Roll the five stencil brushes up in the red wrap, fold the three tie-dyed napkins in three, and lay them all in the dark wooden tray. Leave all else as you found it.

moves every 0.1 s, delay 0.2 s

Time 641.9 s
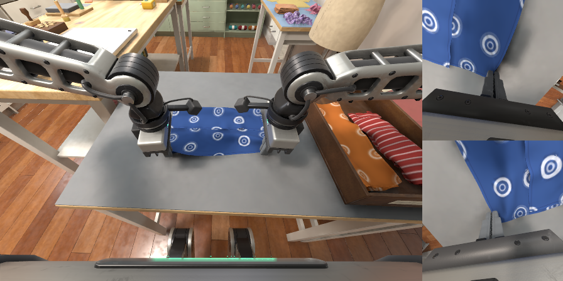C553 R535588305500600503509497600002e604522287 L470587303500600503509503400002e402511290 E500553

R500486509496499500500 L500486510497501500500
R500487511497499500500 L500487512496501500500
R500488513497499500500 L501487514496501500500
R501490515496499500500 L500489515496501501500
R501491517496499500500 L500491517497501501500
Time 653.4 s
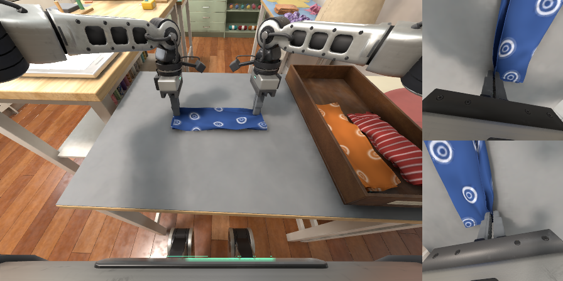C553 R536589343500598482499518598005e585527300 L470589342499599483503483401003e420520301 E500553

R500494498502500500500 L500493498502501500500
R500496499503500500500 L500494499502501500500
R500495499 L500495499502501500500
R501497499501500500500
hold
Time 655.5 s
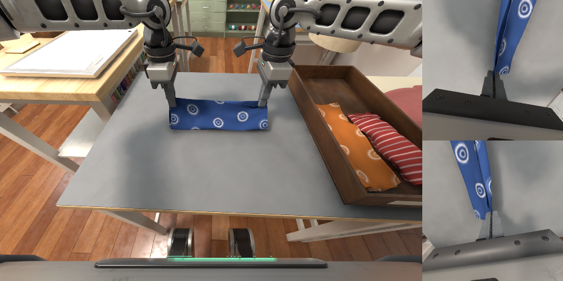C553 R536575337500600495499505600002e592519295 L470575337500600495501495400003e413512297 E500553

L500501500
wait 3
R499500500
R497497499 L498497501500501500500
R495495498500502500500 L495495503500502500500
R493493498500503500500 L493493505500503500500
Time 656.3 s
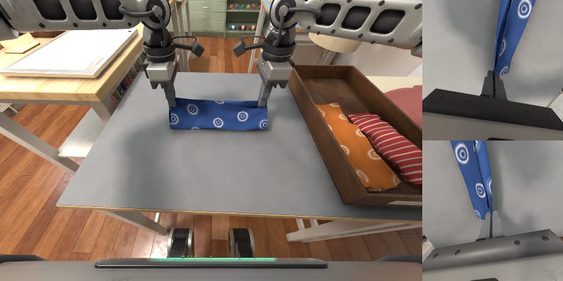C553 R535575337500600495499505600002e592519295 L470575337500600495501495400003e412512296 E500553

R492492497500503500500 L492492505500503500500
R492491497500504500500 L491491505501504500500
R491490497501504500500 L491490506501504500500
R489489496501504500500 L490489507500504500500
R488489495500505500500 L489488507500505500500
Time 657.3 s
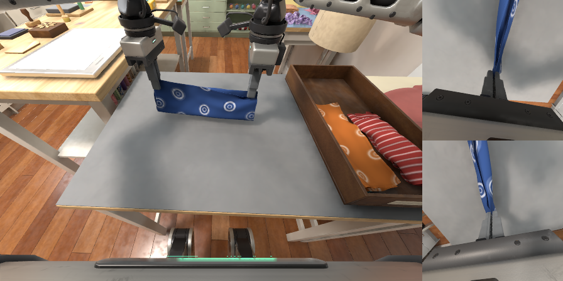C553 R524563333499600496516504599002e585513297 L459564344500600496484496401003e409509294 E500553

R484486495500506500500 L487485509501506500500
R484485495500506500500 L487485509500506500500
R484485495501506500500e487486500 L488486508500507500500
R484485495501506499500e486487500 L488486508501507500500e501494498
R483486495500506500500e486491501 L488485509501506500500e502493498
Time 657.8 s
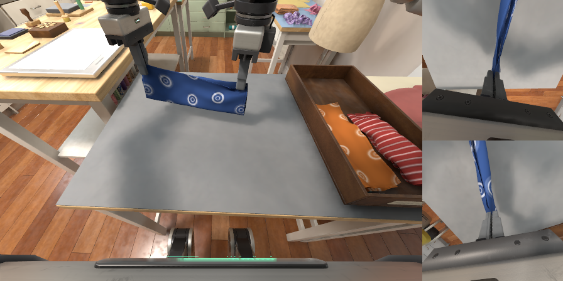C553 R515555330499600498527502596002e579507298 L452555349500600497472497404003e409507293 E500553

R483489495500507500500 L488488509501506500500e502495499
R484491496501507500500 L488492508500506500500
R483495495501506500500 L488495508500506500500
R484499495500505500500 L490499508501506500500
R484500496500505500500 L490501508501506500500
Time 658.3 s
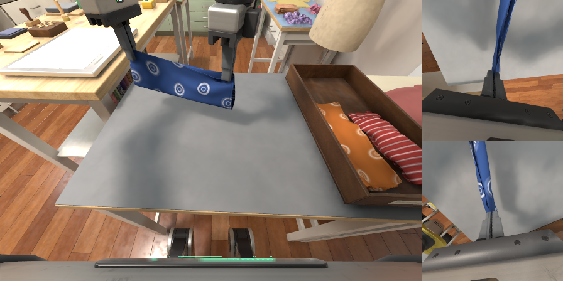C553 R506549328500600499539501592002e571503299 L445549353500600498461498408003e409505293 E500553

R485500497501506500500 L490500507501505500500
R485500497501505500500 L491500507501505500500
R486500496500505500500 L491500507500505500500
R487500497500505500500 L492500506500505500500
R488500497501504500500 L493500505501504500500
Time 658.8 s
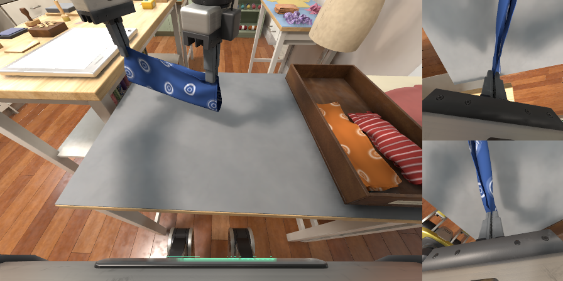C553 R497549325500600499548501588002e564502300 L440549357500600499452499412003e410506293 E500553

R489500497501504500500 L493500505501504500500
R490500498500504501500 L494500504500504500500
R491500498500503501500 L496500504500503501500
R493500498500502500500 L496500503500502501500
R496500499
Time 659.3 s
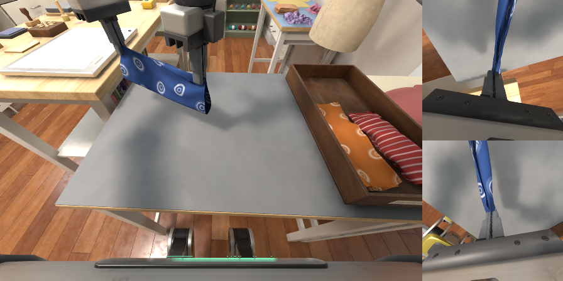C553 R491549324499600500554500584002e560501300 L436549360500600500446500416003e411507294 E500553

L499500501
hold
L500500500
hold
hold
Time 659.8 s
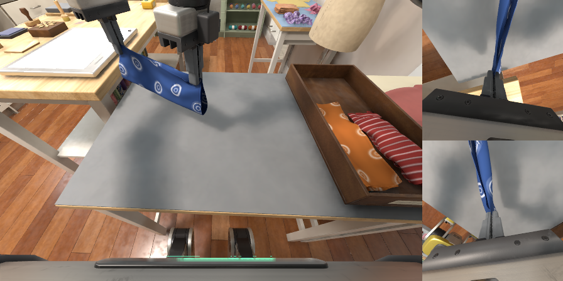C553 R490549324499600500555500583002e558501300 L436549360500600500445500417003e411507294 E500553

hold
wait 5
B500500497
B500500490
B500500481
B500500471
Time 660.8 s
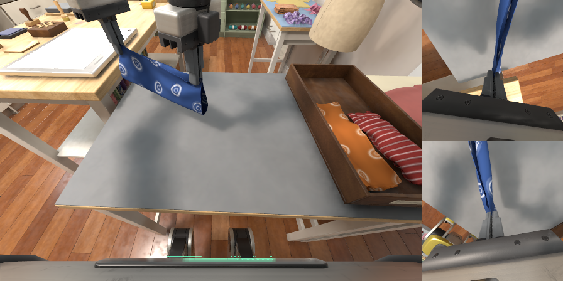C553 R490549324499600500555500584002e559501300 L436549360500600500445500416003e411507295 E500553

R501500500 L501500500500501500500 B500500462
B500500453
R501500500500501500500 L501500500 B500500446
L501500501 B500500439
L501500501 B500500434
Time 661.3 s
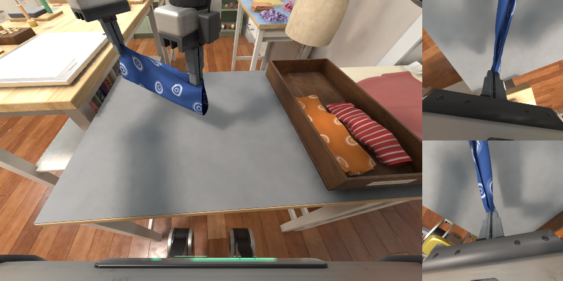C553 R491549324499600500555500583002e561501299 L436549360500600500444500417003e413507296 E500553

B500500429
B500500425
B500500423
B500500422
B500500421
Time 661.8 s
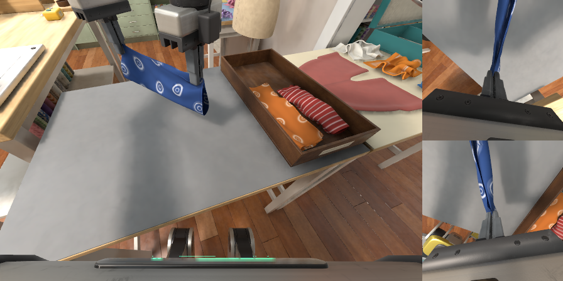C553 R491549324499600500556500583002e561501298 L436549361500600500444500417003e414507297 E500553

B500500422
R501500500 B500500425
B500500429
R500500500 B500500434
B500500439
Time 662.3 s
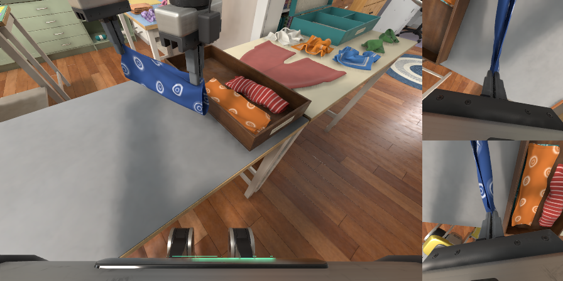C553 R491549324499600500556500583002e561501298 L436549361500600500444499417003e413507297 E500553

B500500446
B500500454
R499500500 B500500462
L499500499 B500500470
B500500480
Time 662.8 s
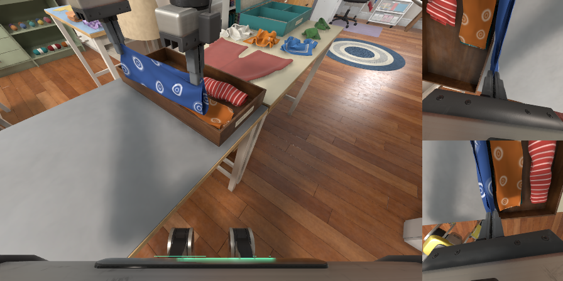C553 R491549324499600500556500583002e560501299 L436549361500600500444499417003e412507295 E500553

B500500490
R499500500 L498500500
hold
hold
hold
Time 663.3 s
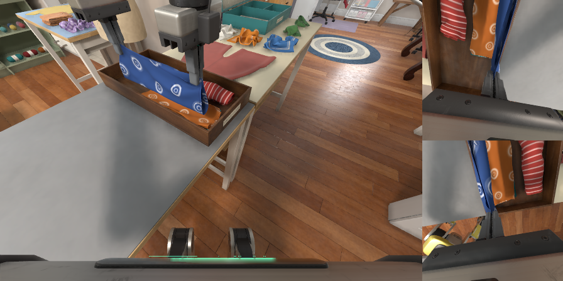C553 R490549324499600500556500583002e559501300 L436549360500600500444500417003e411507294 E500553

hold
hold
hold
hold
hold
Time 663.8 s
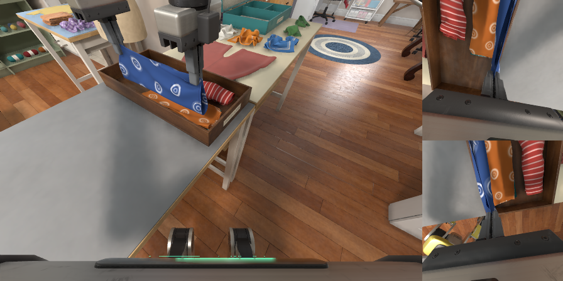C553 R490549324499600500556500583002e559501300 L436549360500600500444500417003e411507294 E500553

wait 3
R501504499 L501504499
R502508499 L502508499
R502511499 L502511499
R502512499 L502512498
R502512499 L501513498
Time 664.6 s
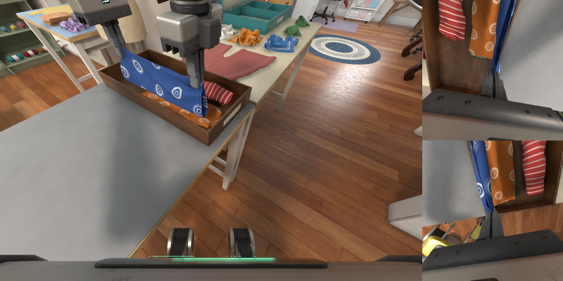C553 R491552324500600500556500583002e560502301 L436552360500600500444500417003e410508294 E500553

R502512499 L501512499
R501512499 L501511500
R500511500 L500511500
R500511500 L499511500
R500511500 L500511500
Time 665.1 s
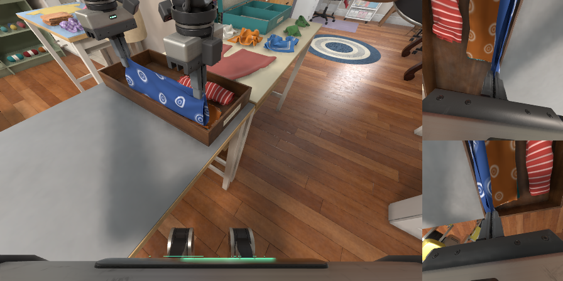C553 R492559323499600500556500583002e561505302 L437559359500600500444500417003e408511294 E500553

R500510500 L501510500
R500509501 L501510501
R501509502500500499500 L501509502
R502509503 L502508503
R503509504 L503508505
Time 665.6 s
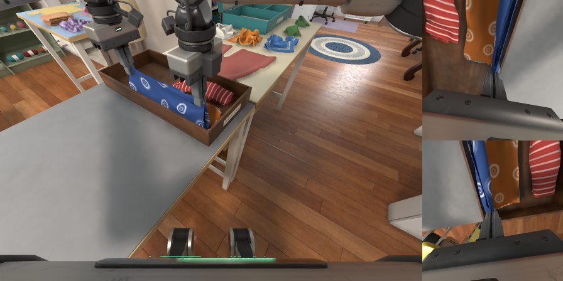C553 R492564324500600500556500583002e561508302 L437565360500600500444500417003e408513294 E500553

R504508506 L504508506
R505508507 L504509506
R505509507 L505509507
R505510508 L506509509
R506509509 L506509509
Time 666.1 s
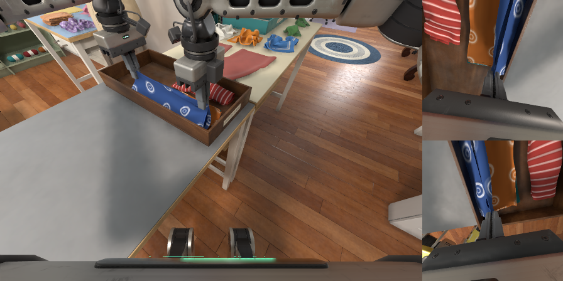C553 R494569327500600500556500583002e562510303 L439569363500600500444500417003e411516297 E500553

R506509509 L506510509
R506509509 L506509508
R506509508 L506509508
R505509508 L505509508
R505509508 L505509508
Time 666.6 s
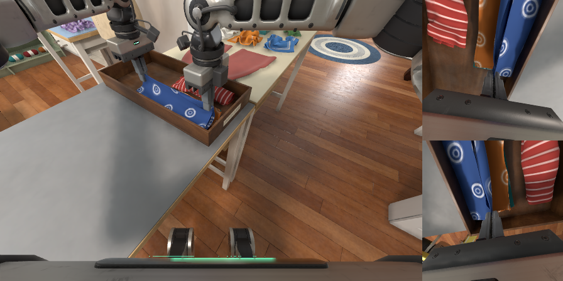C553 R497574332500600500556500583002e564514304 L443574368500600500444499417003e418519300 E500553

R505509507 L505509507
R505508507 L505508507
R504507507 L504507506
R504507506 L504507506
R503507505 L503507505
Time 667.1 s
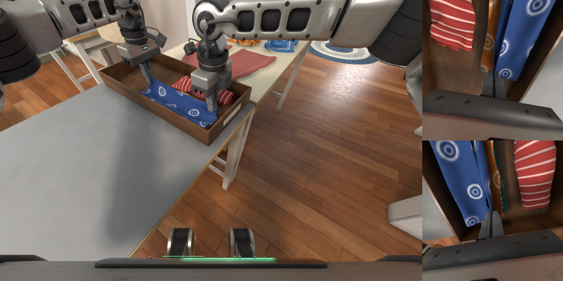C553 R500579336500600500556500583002e564517304 L445579372500600500444500417003e424523303 E500553

R503506504 L503506504
R502505503 L502505504
hold
hold
hold
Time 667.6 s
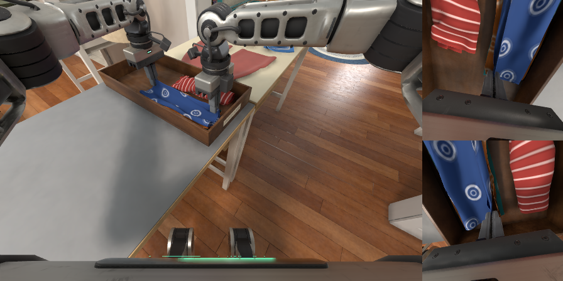C553 R501582338500600500556500583002e565518305 L446582374500600500444500417003e429525304 E500553

hold
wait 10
R501501501501500500510 L501500501501499499510
R502501503502500499514 L502501502503499498514
R502501503503500498500 L502501503503500497500
R502501503503499498500 L502501503503500498500
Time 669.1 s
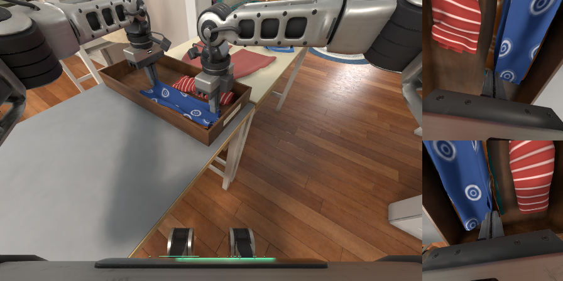C553 R501582338501600501555499583016e565518304 L447582374501600501445501416017e427525304 E500553

R502501504503499498500 L503502504503500498500
R503501504503500498500 L502501504503500498500
R502501503 L502501503502500498500
R502502503502500499500 L502501503502500498500
R503502504503500498500 L503501504503500498500
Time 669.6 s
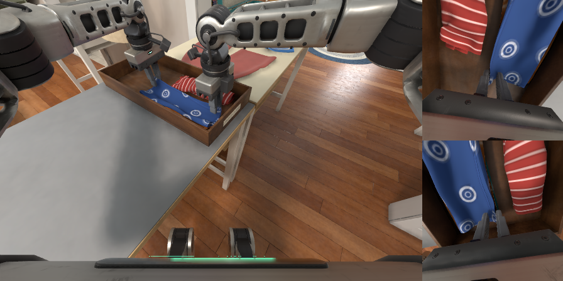C553 R503583340504600507555492583016e564517304 L448583376505600507445508417017e425525303 E500553

R503500504503500498500 L503501504503500499500
R502499504503500498500 L503500504502500499500
R503499504503500498500 L503499504502500498500
R503498503502500498500 L502498504503500498500
R502496503502500498500 L502496503503500498500
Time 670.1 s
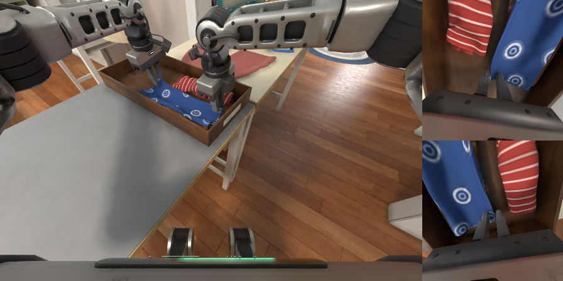C553 R504583342507599512554486583016e564516304 L449583378508599511446514417017e424525303 E500553

R501493503 L502493503
R501491502501500500500 L501491502
R501488502 L501488502
R501486501 L500485501
R500482499 L499482498
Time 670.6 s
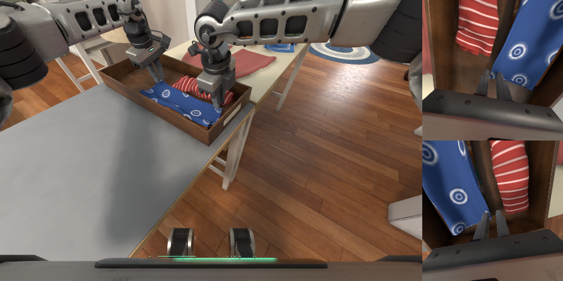C553 R505579344509598515554483582016e564514304 L450579380510598514446517418017e424524303 E500553

R498479496 L498480496
R496480495 L497480495
R497483495 L497483496
R498491497 L498490498
hold
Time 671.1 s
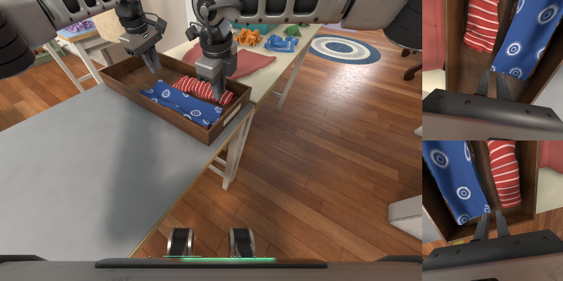C553 R504569342509598515554483582016e564509303 L449569378510598515446518418017e422519302 E500553

hold
R500500500 L500500500
hold
R500497500499500500508 L500497499500500500508
R500492498499500501500 L499492497499500501500
R500487497499500501514 L499488495498500502508
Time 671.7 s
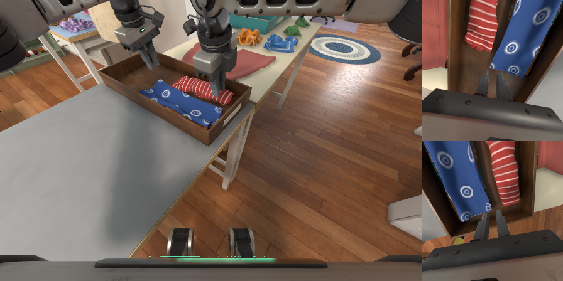C553 R504568342509599514554483582016e564509302 L449568378510598514446517418018e422518301 E500553

R501484496498500501500 L499485494
R501484496498500501508 L498484494498500501508
R501484495498500501500 L497484493498500501500
R502485494498499501507 L498485491498500502507
R502486493498497501500 L496486489
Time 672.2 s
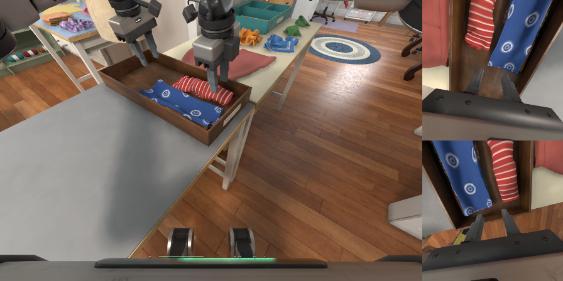C553 R504560340507599511554486583040e565505301 L448560375508599511445514417041e422514301 E500553

R504487492498496500508e505491496 L495487485499500501508
R506487491498495500500 L495487482498500501500
R508487490498495501508 L494487479498500501508
R509487489498495501500 L494487477498500501500e481489487
R509486487498495500508 L493487475498500501508
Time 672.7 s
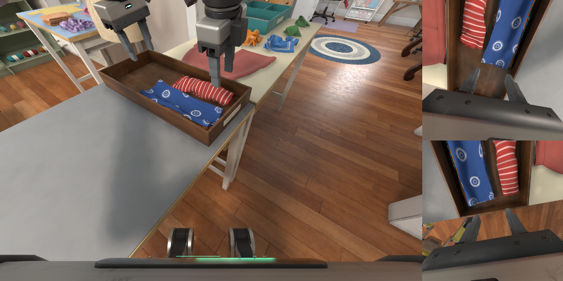C553 R507552335505600508549490587063e569502299 L446553367505600508445510417064e414509296 E500553

R510487486498495500500 L492487473
R511488486498495501508 L492487472498500500507
R511488486498495501500 L492488472498500501500
R512489486498495501507 L493489472498500501508
R511489486499495500500 L492489473498500501500
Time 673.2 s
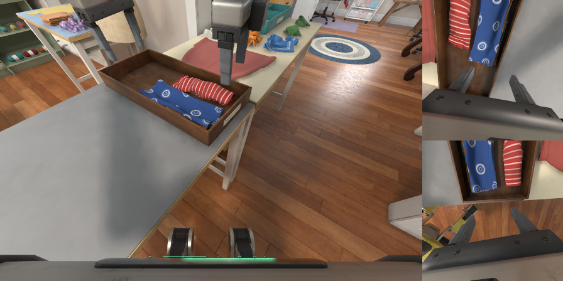C553 R512545328503600505540494591079e577499296 L442545352504600506445507417079e402504288 E500553

R511489487499495500508 L492489474498500501508
R510490488498496501500 L493490475498500501500
R510492489498496501508 L494492477498500501508
R509493490498495501500 L495493480498500501500
R507494492498495501508 L495494483498500501508e493495490
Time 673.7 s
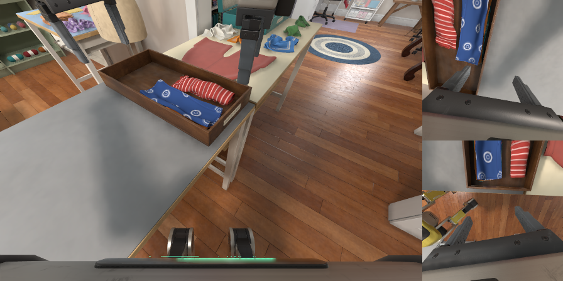C553 R518539321501600503532497595102e584498292 L438539338501600503445503417103e394503280 E500553

R505495494498495501500 L496494487498500501500
R503496496499496500500 L498496491
hold
R500500499
hold
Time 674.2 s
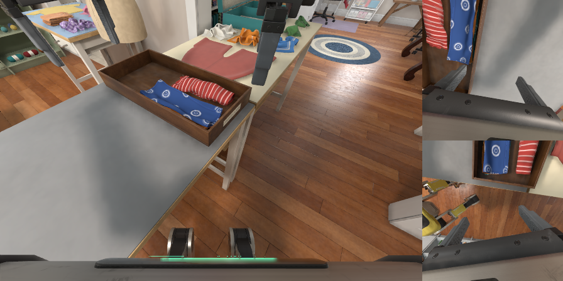C553 R521536317500600500524500597110e586498291 L436537330500600501445501416110e392502277 E500553

hold
hold
hold
hold
hold
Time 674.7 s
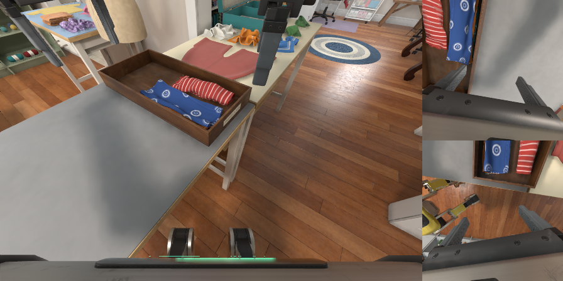C553 R521536317500600500524500597110e587498291 L436537330500600501445500416110e392502277 E500553

hold
hold
hold
hold
hold
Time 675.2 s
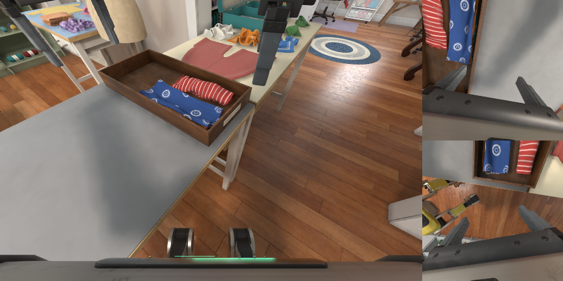C553 R521536317500600500524500597110e587498291 L436537330500600501445500416110e392502277 E500553

done
